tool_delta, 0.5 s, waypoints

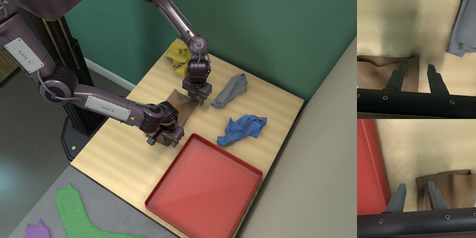R -12 1124 521, 4 100 -2, -84 5 53, 38. L 99 1125 713, 4 100 -3, 85 -5 -53, 39. Base. Camera 1957, 2 88 48, 100 -2 0

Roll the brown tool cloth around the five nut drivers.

R499500515500501500503 L499500514500500500500 B500500500
